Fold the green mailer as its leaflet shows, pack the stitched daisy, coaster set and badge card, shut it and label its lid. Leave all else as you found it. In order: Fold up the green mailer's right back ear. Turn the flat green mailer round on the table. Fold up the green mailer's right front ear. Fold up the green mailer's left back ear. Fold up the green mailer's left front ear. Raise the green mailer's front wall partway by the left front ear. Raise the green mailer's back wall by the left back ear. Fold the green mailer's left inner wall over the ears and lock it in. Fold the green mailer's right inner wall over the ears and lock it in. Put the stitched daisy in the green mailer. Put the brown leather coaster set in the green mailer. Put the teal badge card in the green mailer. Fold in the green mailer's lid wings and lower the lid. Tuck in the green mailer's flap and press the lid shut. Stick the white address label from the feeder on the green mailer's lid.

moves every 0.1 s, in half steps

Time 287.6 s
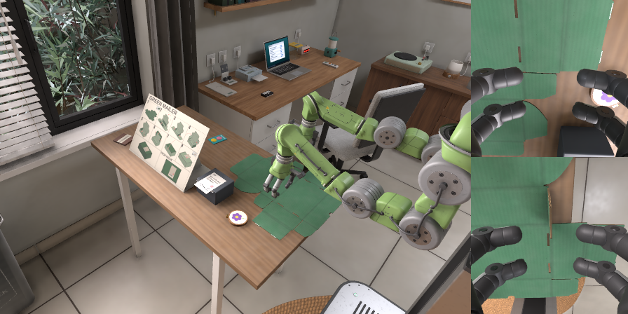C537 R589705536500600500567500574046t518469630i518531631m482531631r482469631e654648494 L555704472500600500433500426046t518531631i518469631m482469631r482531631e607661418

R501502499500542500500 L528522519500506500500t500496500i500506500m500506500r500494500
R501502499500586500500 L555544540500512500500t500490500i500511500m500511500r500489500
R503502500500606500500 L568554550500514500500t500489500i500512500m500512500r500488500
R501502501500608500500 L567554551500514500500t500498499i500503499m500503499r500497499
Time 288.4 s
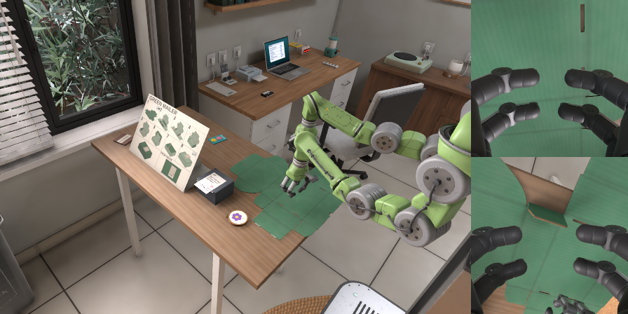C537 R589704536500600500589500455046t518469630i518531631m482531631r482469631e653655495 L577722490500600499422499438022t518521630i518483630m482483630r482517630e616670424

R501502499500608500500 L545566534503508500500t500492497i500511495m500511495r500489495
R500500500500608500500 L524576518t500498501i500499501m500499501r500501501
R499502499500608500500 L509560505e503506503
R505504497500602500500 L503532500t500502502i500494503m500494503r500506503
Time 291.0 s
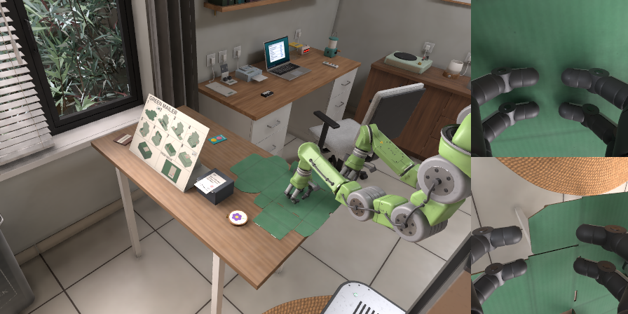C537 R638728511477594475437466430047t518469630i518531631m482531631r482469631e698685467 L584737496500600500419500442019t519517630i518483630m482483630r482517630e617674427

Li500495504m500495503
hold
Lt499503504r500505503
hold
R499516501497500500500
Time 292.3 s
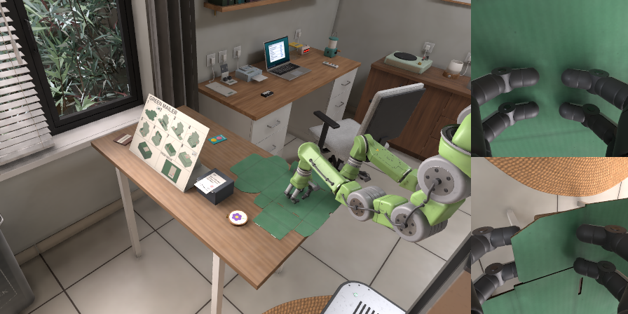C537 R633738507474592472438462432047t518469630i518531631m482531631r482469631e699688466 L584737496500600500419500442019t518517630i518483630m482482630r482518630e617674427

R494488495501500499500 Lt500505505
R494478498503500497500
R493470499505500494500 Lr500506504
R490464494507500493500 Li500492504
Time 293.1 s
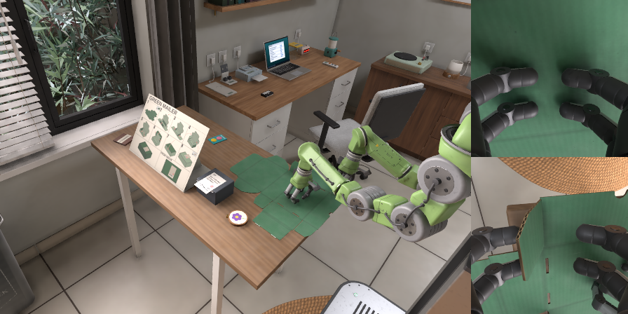C537 R628724500483597482434475429047t518469631i518531631m482531631r482469631e697685466 L584737496500600500419500442020t518518631i518482630m482482631r482518631e617674427

R452486458507500493500
R449500455505500494500t500501500 Lt500506504
R449514455
R455530457
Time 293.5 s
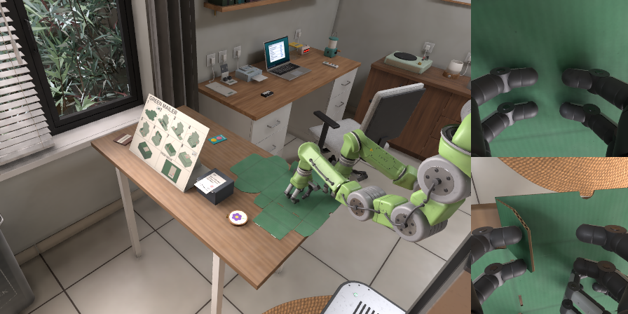C537 R618724491486598486434480428047t518469631i518531631m482531631r482469631e693685467 L584737496500600500419500441020t518518630i518482630m482481631r482518631e617674427

R465542467
R475550478
R481550483 L500530494499500499500
R487538488
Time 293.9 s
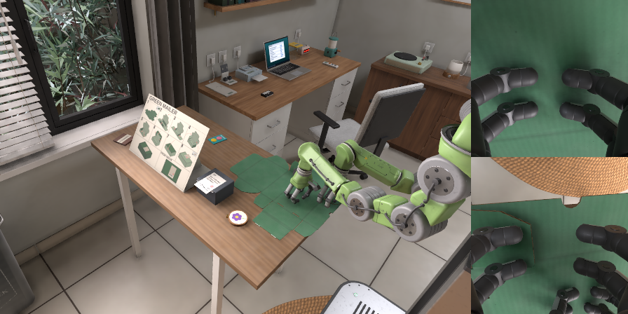C537 R613733485487598485434480428046t518469631i518531631m482531631r482469631e691688467 L584737496499600501419500441020t518518630i518482630m482481631r482518631e617674427

R493520496 Lt500506505m500496503
hold
hold
R509470514t500499501 L500496494
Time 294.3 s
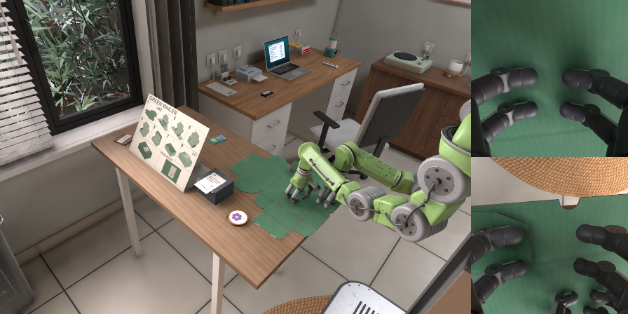C537 R613733485486598485434480428046t518470630i518531631m482531631r482469630e691689467 L584737496500600500419500441022t518518631i518481631m482481631r482519631e617674427

R519436524 L498462490i500492505
R523430525 L482444469i500497501m500499500r500502501
R522448520 L467446444501498499500t500499497i500502497m500500498r500500497
R521458519 L457462440505494494500t500503496i500498497m500495498r500504497
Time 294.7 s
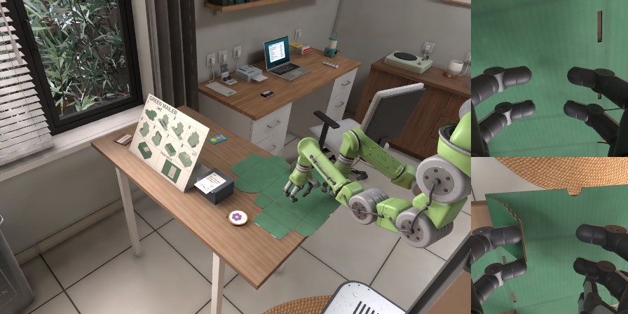C537 R617720491486598485434479428047t518469631i518531631m482531631r482469631e691685468 L579726488501600501420501441030t518523633i518477632m482478632r482522632e617673422

R511470521501498499500t500502500i500497500m500497500r500503500 L451476456509488490500t500508496i500493497m500491498r500509497
R483492525504494496500t500507500i500492500m500491500r500508500 L444488472512482484500r500508499
R451514529509488492500t500510500i500488500m500488500r500512500 L442494481514478481500
R427532531512484489500t500506500i500495500m500495500r500504500 L440500487516480482500
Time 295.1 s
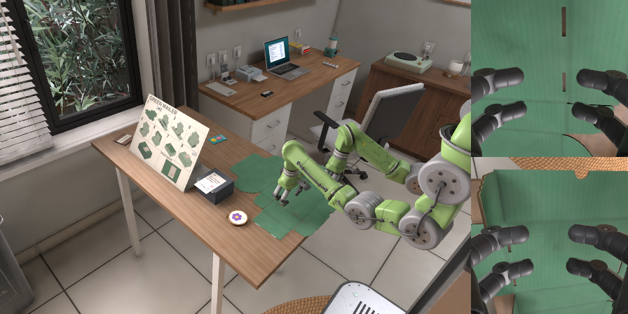C537 R611718496490599488438485423030t518477631i518523631m482522631r482478631e686682471 L568723482512599512429517431046t518531631i518469630m482470631r482531631e612672417

R416538532515482489500t500504498i500494497m500494497r500506497 L434506490513482485500m500499500e456484501
R410540533516482490500t500498500i500498500m500497500r500502500e410472527 L423514496508488491500
R415544529516482490500t500501500i500497501r500503501 L414522504
R438562522512486495500t500503500i500498501 L409526510
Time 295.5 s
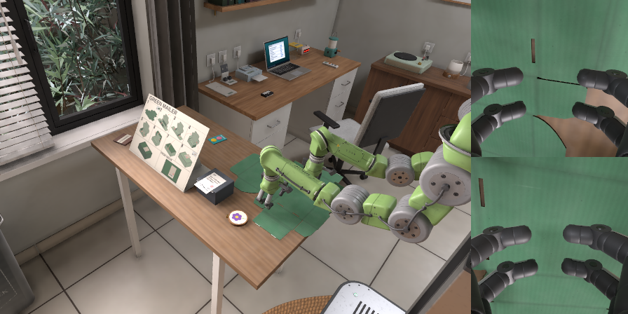C537 R594727503500600498448498415026t518478631i518519631m482519631r482481631e667678476 L551726482517597518435525428046t518531630i518469630m482469630r482531631e601669420

R464574514507492498500t500502499i500497499m500497499r500503499 L413528511
R488560505t500508496i500487494m500487494r500513494 L447530509
R497534500t500502500i500500501m500499500r500501500 L485532505
R501520499t500503499i500497499m500497499r500503499 L506534505
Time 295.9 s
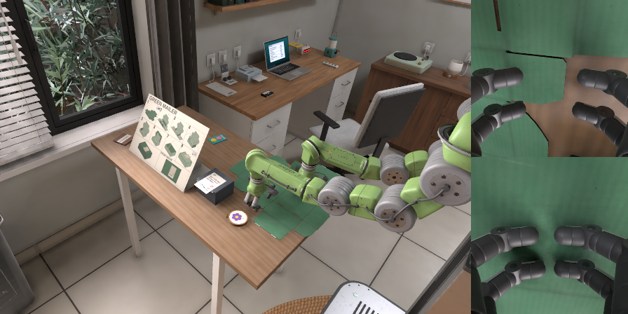C537 R590737504501600500450500414014t518483629i518513629m482513629r482487628e662679477 L542733483517597518435525428046t518531630i518469630m482469630r482531631e591665424

R501516499t500498502i500506503m500506503r500494503 L510532506
R501522499i500505502m500506502r500495502 L512522511
R503526500t500498503i500506503m500507503r500494503 L514510518
R503528500i500507503m500507503r500494503 L511506515
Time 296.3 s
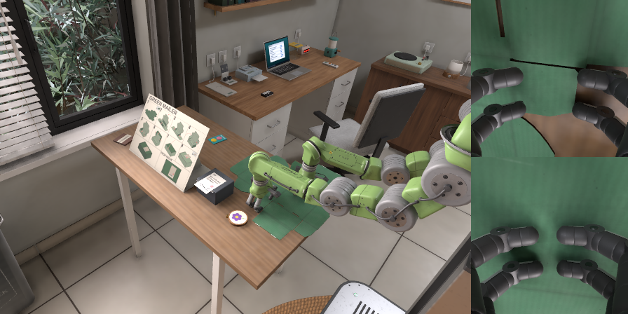C537 R590738504499600500449500414015t518484628i518514628m482515628r482486628e662679477 L545736486516597518435524428048t518533631i518469630m482469630r482532631e592667425

Rt500497504i500507504m500507504r500493504 L505504510
Ri500508504m500508504r500492504 L503498505t500498500r500499500
Rt500496505i500508505 L502490504t500497500
Ri500508505m500508505r500492505 L503484505t500496499r500497499
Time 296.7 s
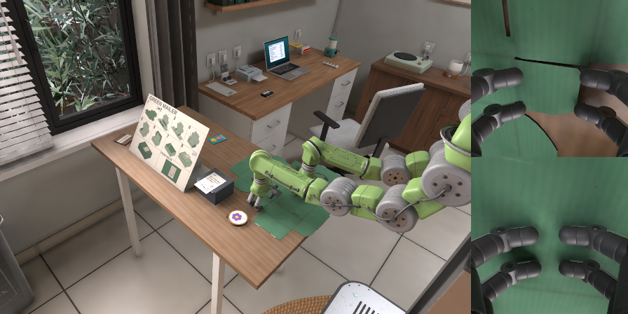C537 R590738504499600500449500414017t519484628i518516628m482517629r482484629e662679477 L545734486516597518435524428049t518534631i518469630m482469630r482533631e593667425

Rt500496506i500508506m500508505r500492505 L505480507t500497500i500501500m500501500r500498500
Rt500495506i500509506 L505478510t500495499i500504499m500505499r500495499
Rm500508505r500492505 L508478512t500493499i500508498m500508498r500492498
L511476515t500495499i500505499m500505499r500493499
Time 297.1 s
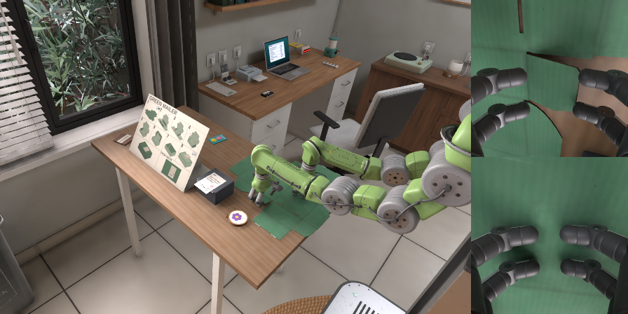C537 R590737504499600500449500414018t519483630i518517630m482518630r482482630e662679477 L546728487515597518435524428042t518532631i518474629m482475629r482531631e594666426

Rt500494505i500509505 L515474519r500495498
L521478524i500499500m500499500r500497499
Rt499494505 L526480531t500499500i500497500m500497500r500499500
Ri500509505 L534486538t500500501i500497501m500497501r500500501
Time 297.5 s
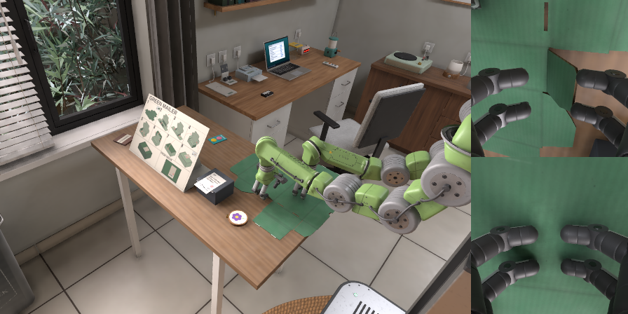C537 R590737504499600501449500414019t518483630i518518630m482518630r482482630e662679477 L550721491515597518435523428041t518530630i518473629m482474629r482529629e595664427

L540492543t500499501i500497501m500497501r500500501
Rt500494505 L543502548m500497501
Ri500509505m500506504 L546514551t500500501
Rt500493505 L543528548i500499500
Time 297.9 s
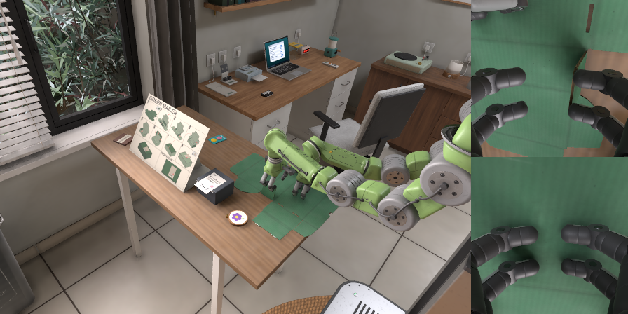C537 R590737504499600500449500414019t518483630i518518630m482519631r482482631e662679477 L559720501515597518435523428040t518528629i518471630m482471630r482526629e598663432

L540540543i500499500r500503502
L532550536t500500501i500502500m500502500r500502501
Rr500494504 L526550531t500502501i500498501m500498501r500503501
L519550524m500498500
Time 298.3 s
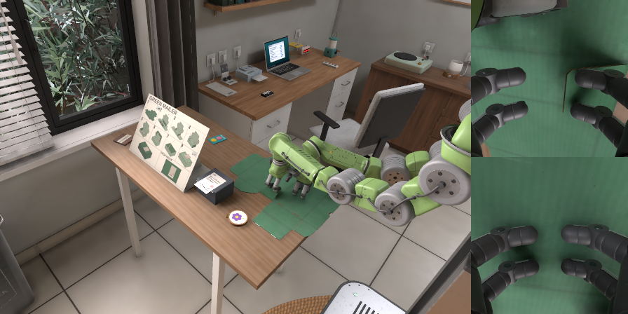C537 R590737504499600500449500414019t518483630i518518630m482519631r482481631e662679477 L565729508516597517435524428043t518530631i518471631m482471631r482530630e601665436

Rt500492505 L513544519t500502500r500504501
Rm500505504 L506528511i500499500
hold
hold
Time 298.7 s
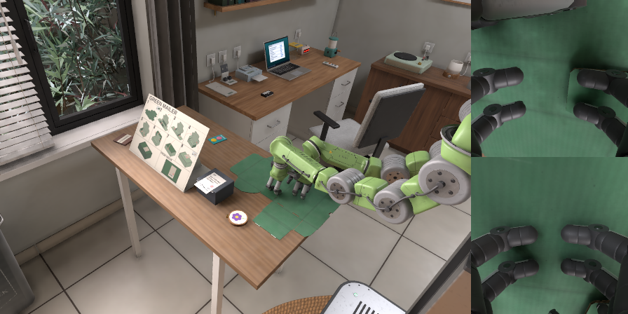C537 R590737504499600500449500414020t518483630i518518630m482518631r482481631e662679477 L567733510516597518435524428046t518531630i518469631m482469630r482532631e601666437

Rt500492505
Rr500495504
L497508503r500500501
L495510506
hold
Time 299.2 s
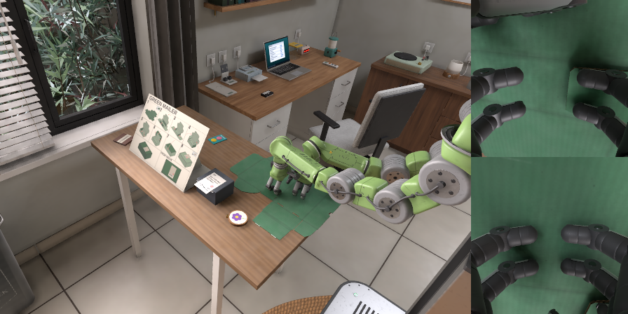C537 R590737504499600500449500414020t518482630i518518630m482518631r482481631e662679477 L566733510516597518435524428046t518531630i518469631m482469630r482531630e601666437

Rt500491506
Ri500509506r500496504 Lr500500501
hold
Rt500491505i500509505 L497506503
Rm500505503 L487476494t500500501
Rr500496503 L475436480
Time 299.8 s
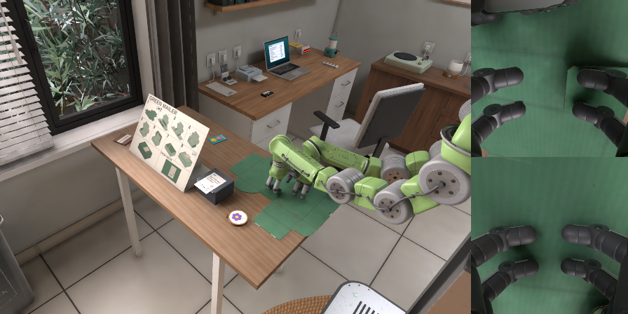C537 R590737504499600500449500414021t518482631i518518631m482518631r482481631e662679477 L565729509516597518435524428046t518531631i518469631m482469630r482531631e601665437

Re504506498 L468416464e491474476
L468424448
Ri500508505r500497503 L483454429497502500500r500500499
L504488410494502500500
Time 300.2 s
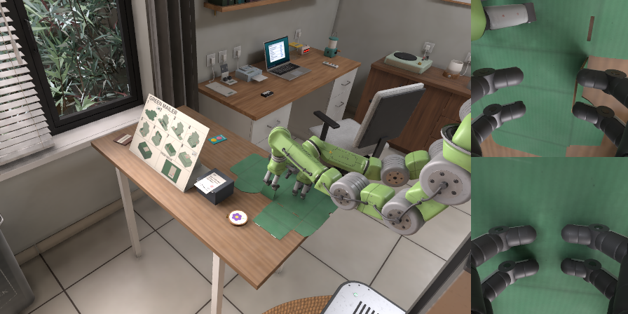C537 R590737504499600500449500414021t518481631i518518631m482518631r482481631e662679477 L561715496515597518434524428046t518531631i518469631m482469630r482531631e601664429

L519510400494500500500
Rt500493505 L526520398496500502500
Rm500504503 L532528400496500502500
Rm500504502 L537536404
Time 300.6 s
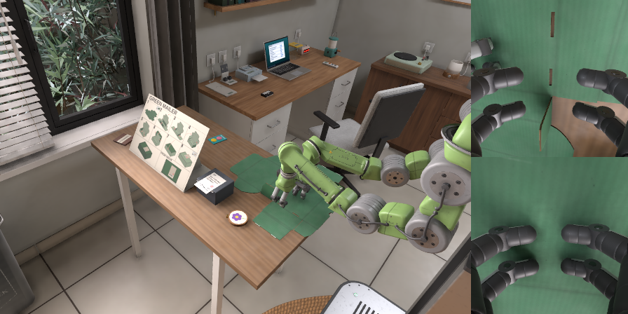C537 R590737504499600500449500414021t518481631i518518631m482518631r482481631e662679477 L567719474513598517434521428046t518531631i518469631m482469630r482531630e612671413

Rr500497502 L541542405
L541544405
L542544407
Rr500498502 L540546410
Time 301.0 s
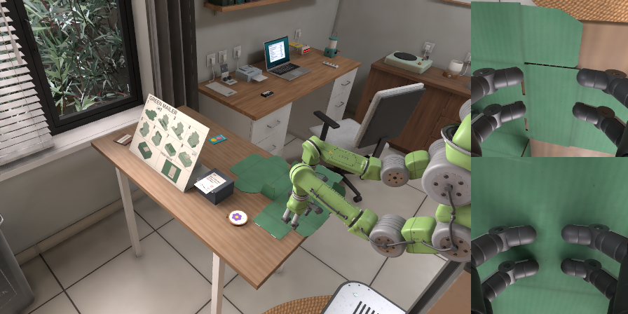C537 R590737504499600500449500414021t518481631i518518631m482519631r482481631e662679478 L577727454513598517434521428046t518531631i518469631m482469630r482531630e625677398

Rt500493504i500508504 L529544440
L516540479
L504538504
Rt500494504 L503538508
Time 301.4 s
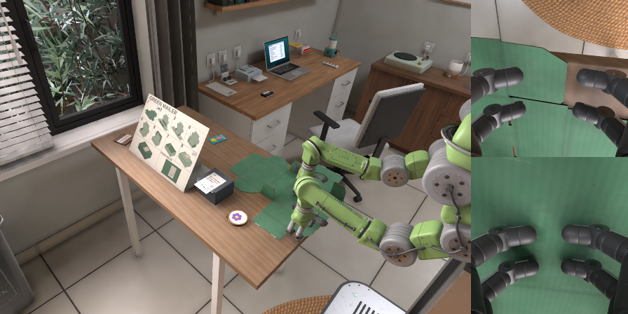C537 R590737504499600500449500414021t518481630i518519630m482519631r482481631e662679478 L580735450514598516434521428046t518531631i518469631m482469630r482531630e632679392

Rm500503502 L508526512
Ri500507505e504506498 L514514518e501492501
L512508516
Rt500498501i500501501m500499500r500501500 L508508509
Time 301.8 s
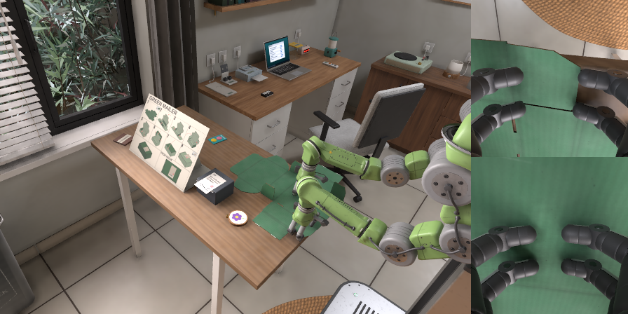C537 R590737504499600500449500414021t518481630i518519630m482519631r482481631e662680478 L582736452513598515434520428047t518532631i518469631m482469630r482532630e632679392

Rt500502499i500496499m500495498r500505498 L503502505t500499500
Rt500504498i500493497m500493497r500508497 L503494505t500498500
Rt500505499i500492497m500492497r500508497 L503486505
Ri500494499 L505480507t500497499r500498500
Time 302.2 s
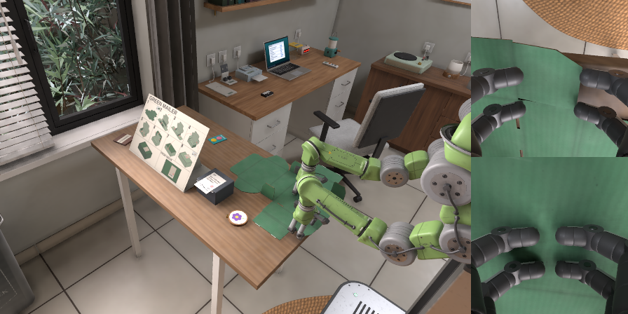C537 R590738504499600500450500414011t518485627i518512626m482512627r482488627e662680477 L582734452513598515434520428049t518534631i518469631m482469630r482533631e632679392

Ri500498501m500499501r500501501 L506478508t500496499
Rt500500503i500502502m500502502r500498502 L509476511t500495499r500497500
Rt500499503i500503503m500504503r500496503 L512474513t500494499
Rt500498503i500504503 L515474516r500496500
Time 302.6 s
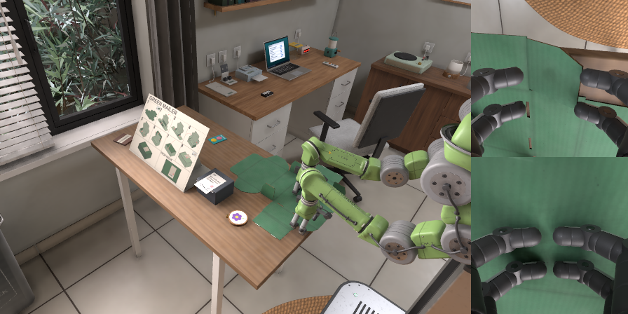C537 R590738504499600501450500414009t518486626i518511626m482511627r482489627e662680478 L584728454513598515434520427049t518534631i518469631m482469630r482533631e632677393

Ri500505503m500505503r500495503 L520476523t500493498
Rt500497504i500505504 L526478528r500496499
Rm500506504r500495504 L533482535t500493498
Ri500505504 L540490543r500496500
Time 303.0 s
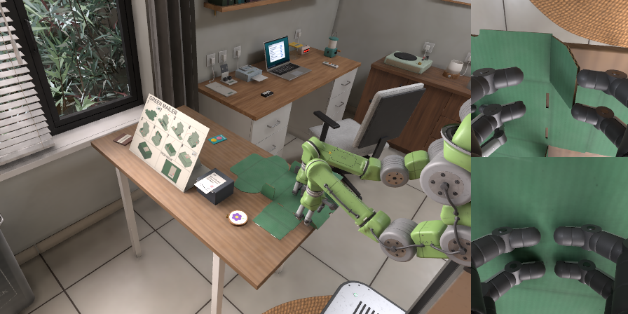C537 R590738504499600501450500414011t518485627i518512627m482512627r482488627e662680478 L589721459512598515434520427044t519530628i518469631m482469630r482529628e631676393

Rr500495503 L546500548t500495501r500498502
Ri500505503 L547512549r500501504
L544526547t500501503r500505505
Ri500505503 L540538543t500504504r500508505
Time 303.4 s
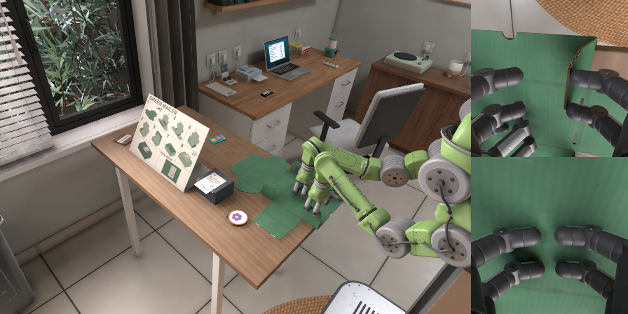C537 R590738504499600500450500414011t518486627i518512627m482513627r482487627e662680478 L598723469513598515434519427041t519526630i518469631m482469630r482527631e631677396

L534544538t500505503r500507503
L528544532r500503499
L521548524501500499500t500503501r500501499
L517546517t500502500r500500499
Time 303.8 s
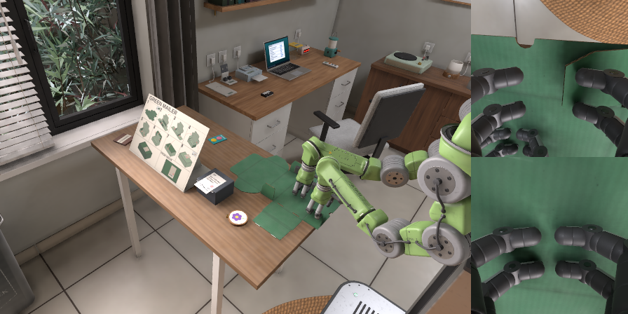C537 R590738504499600500450500414011t518486627i518512627m482513627r482487627e662680477 L603732475514598515434520427045t519530632i518469631m482469630r482531631e630680398

L509532511t500502500
L503514505t500501499
hold
hold
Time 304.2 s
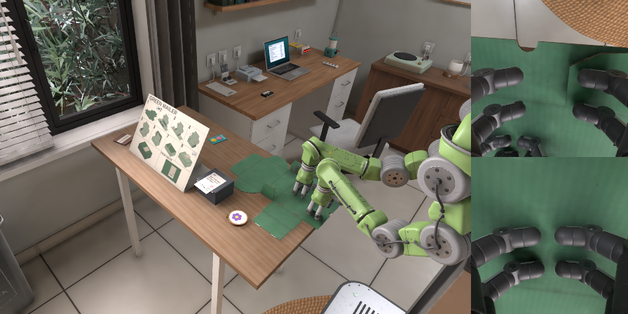C537 R590738504499600501450500414011t518486627i518512627m482513627r482487627e662680478 L604733476513598515434520427046t519531630i518469631m482469630r482531630e630681399

L489468488i500502500m500501501r500499501
L476430473t500496501i500505500m500505501r500495501
L467416465t500496500i500505500m500505500
Re504504498 L468428458t500496500i500505500m500506500r500495500e499458492
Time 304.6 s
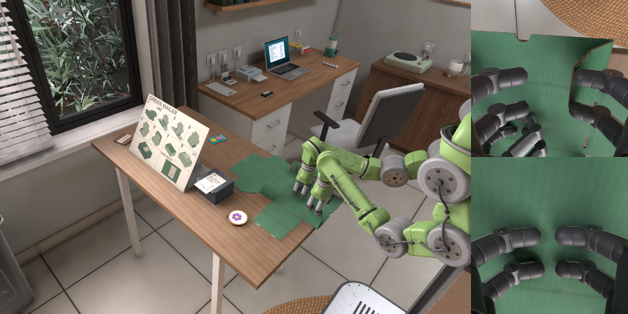C537 R590738504499600500450500414011t518486627i518513627m482513627r482487627e662680477 L599720470514598516434521428039t519528631i518474631m482473631r482527631e631678397

L482454454495502503500t500495500i500505500m500506500r500495500
L498482453491502508500i500505500m500505500r500495500
L508498454489500509500t500497500i500505500m500506500r500495500
L514504454489500509500t500497500i500505500m500506500r500495500
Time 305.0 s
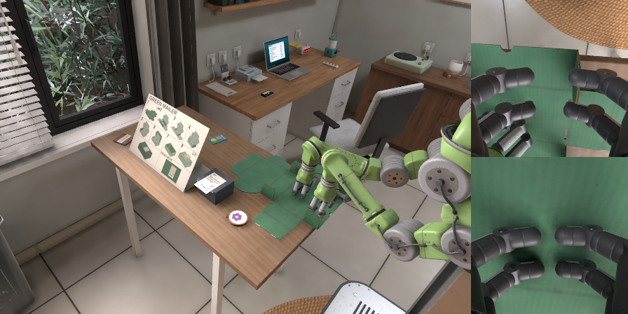C537 R590738504499600500450500414011t518486627i518513627m482513627r482487627e662680478 L599715460509599511433514427028t519524631i518479631m482480631r482521631e634674392

L514506454489500509500t500497500i500505500m500505500r500495500
L514506454489500509500t500496500i500505500m500506500r500495500
L513508455488500508500t500496500i500505500m500506500r500495500
L513512458488500508500t500496500i500505500m500506500r500495500
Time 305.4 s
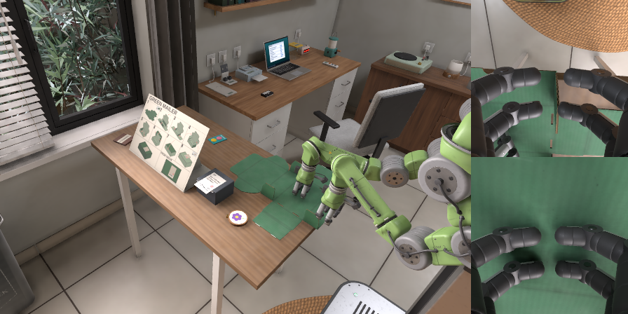C537 R590738504499600500450500414011t518486627i518513627m482513627r482487627e662680478 L602716450502600503433504426018t519519631i518485631m482487631r482516631e638672384

L510528471492500506500t500496500i500505500m500506500r500495500
L503546484t500495500i500505500m500506500r500495500
L498560496t500495500i500505500m500506500r500495500
L495562503t500495500i500505500r500495500
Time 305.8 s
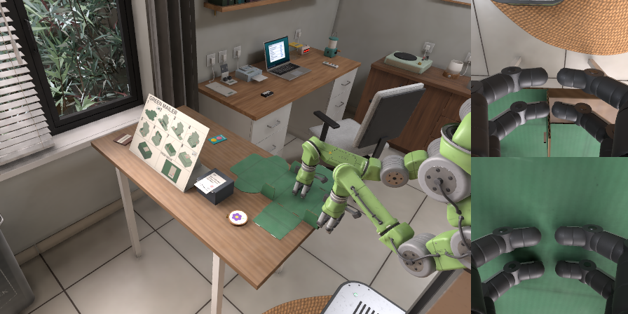C537 R590738504499600500450500414011t518486627i518513627m482513627r482487627e662680478 L603725447500600500432500426006t519513631i518491631m482494631r482510631e640675380

L487542512t500495500i500505500r500495500
L480516520t500495500i500504500r500495500
L481492521499500499500t500495499m500502499
L483480519t500495500
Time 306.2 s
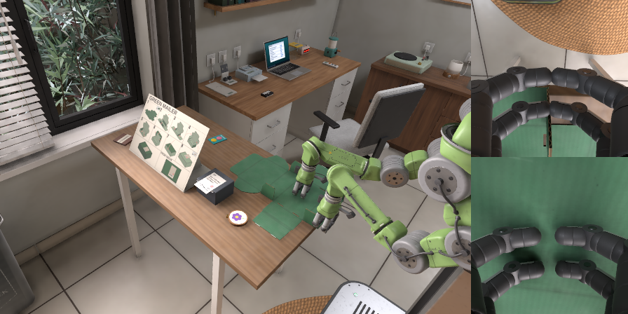C537 R590738504499600501450500414011t518486627i518513627m482513627r482487627e662680477 L600727450501600500433500426000t519508631i518494631m482494632r482507632e638677384

L479474521497500497500t500499498i500504497m500505497r500496497
L475474526497500497500
L471474530497500497500t500498498i500506497m500505497r500495497
L467476535497500497500i500504498m500503498
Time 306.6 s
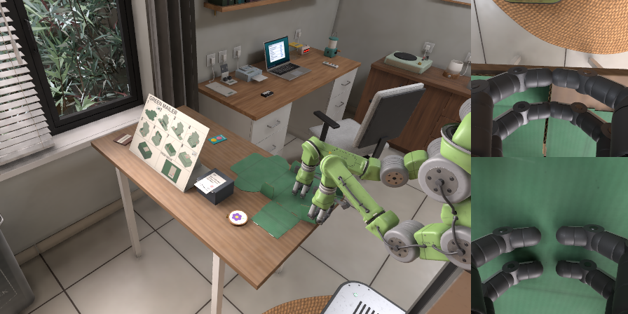C537 R589738504499600501450500414012t518486627i518514627m482513628r482486628e662680478 L595721454503600498433501426000t519508631i518496630m482496630r482506631e634674391

L465482536496500496500r500496498
L463488539496500496500m500502498
L463496539496500496500m500502499r500496497
L463502539496500496500t500498498i500503498
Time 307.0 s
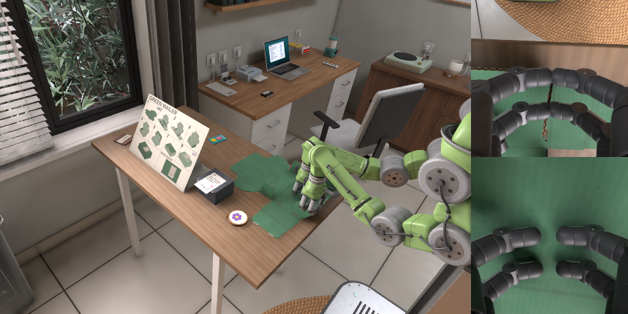C537 R589738504499600501449500414012t518486627i518514627m482513628r482486628e662680478 L588718461506600495433500426000t519508631i518495631m482495629r482507631e627671402

L464510538496502496500m500502499r500497497
L464516538497500497500r500497498
Re504504498 L468520533497500497500t500499499m500501500e470482540
L472522529497500497500m500502500
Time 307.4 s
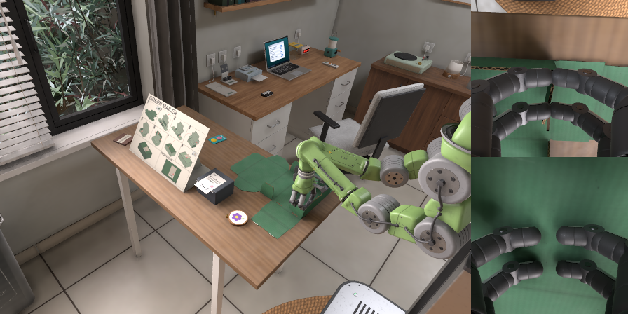C537 R589738504499600501449500414012t518486627i518514627m482513628r482486628e662680478 L580720469509599492432500426000t519508630i518496630m482495629r482507630e620669411

L480520520r500497499
L493512507t500496498i500505497m500505498r500494497
L521488479501500501500i500507496m500507497r500492496
L545464455504500504500t500495498i500508496m500508497r500491496
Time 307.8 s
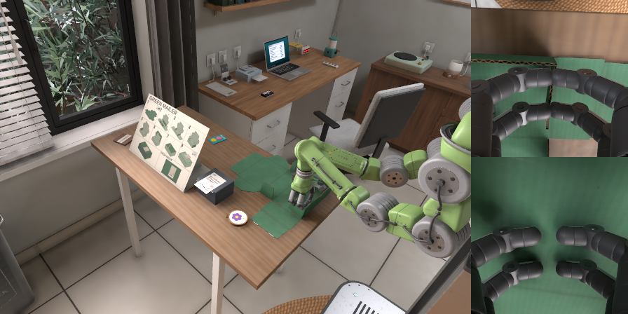C537 R589738504499600500449500414012t518486627i518514627m482513628r482486628e662680478 L582719467509599492433500426000t519508630i518496630m482495629r482507630e619668412

L553456448506500505500i500509496m500509497r500490495
L544462459504500504500t500494497i500509495m500509495r500489494
L504480496503500505500t500493496i500509494m500510494r500488493
L464496535505500507500i500510494m500511494r500487493
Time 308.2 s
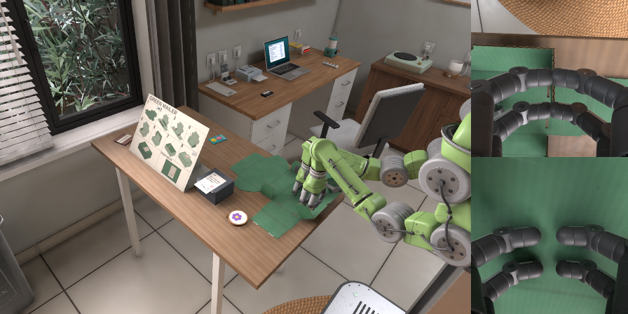C537 R589738504499600501449500414012t518486627i518514627m482513628r482486628e662680478 L586712463504600496433500426000t519507630i518496630m482496630r482506631e626668402

L438504558505500507500t500492495i500511492m500512493r500487492
L432508565507500507500i500512492m500513492r500486491
L429508568509500508500t500496497i500506496m500507496r500492495
L429508568509500508500t500499499i500502499m500502499r500496498
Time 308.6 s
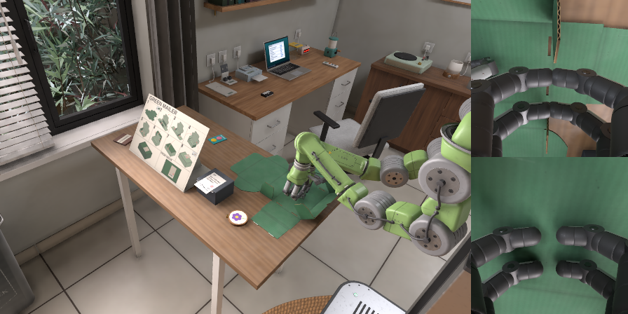C537 R589738504499600501450500414012t518486627i518514627m482513628r482486628e662680478 L571713476499600501432500426000t519508630i518496630m482495630r482506631e617668414

L428506567508500509500t500499499i500501499r500497498
L428506567509500511500
L428508567510500509500t500499499
L429508568510500509500m500502498
